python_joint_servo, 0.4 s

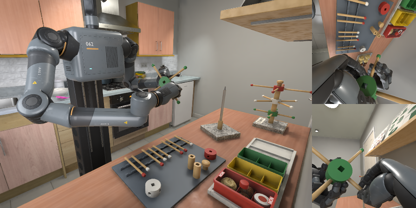R joints 31 31 -54 90 -35 33 115, 463 138 300, -30 84 -45, 54 54 65, 2, tips 17 38 123, 24 57 125, 6 56 124, -14 43 56. L joints -32 23 9 130 -86 60 -63, 405 158 338, 60 -71 38, -13 38 92, 46, tips 17 -13 124, 26 -75 125, 6 -75 124, -14 -43 56. Torso joints 832. Base. Camera 872 -457 474, -62 72 -30, 76 65 0
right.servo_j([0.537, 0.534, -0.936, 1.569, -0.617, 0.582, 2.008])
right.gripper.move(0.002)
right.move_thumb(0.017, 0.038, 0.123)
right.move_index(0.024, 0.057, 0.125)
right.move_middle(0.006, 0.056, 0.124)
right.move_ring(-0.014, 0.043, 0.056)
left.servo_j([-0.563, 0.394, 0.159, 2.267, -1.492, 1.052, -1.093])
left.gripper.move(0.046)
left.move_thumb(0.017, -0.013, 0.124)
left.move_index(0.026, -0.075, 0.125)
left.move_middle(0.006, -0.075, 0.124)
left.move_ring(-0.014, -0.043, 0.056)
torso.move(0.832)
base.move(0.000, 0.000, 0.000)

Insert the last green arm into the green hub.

right.servo_j([0.539, 0.532, -0.936, 1.566, -0.617, 0.583, 2.007])
right.gripper.move(0.003)
right.move_thumb(0.017, 0.036, 0.123)
right.move_index(0.024, 0.058, 0.125)
right.move_middle(0.006, 0.057, 0.124)
right.move_ring(-0.013, 0.043, 0.056)
left.servo_j([-0.562, 0.395, 0.158, 2.266, -1.494, 1.052, -1.090])
left.gripper.move(0.031)
left.move_thumb(0.023, -0.056, 0.110)
left.move_index(0.026, -0.056, 0.119)
left.move_middle(0.005, -0.056, 0.118)
left.move_ring(-0.013, -0.043, 0.056)
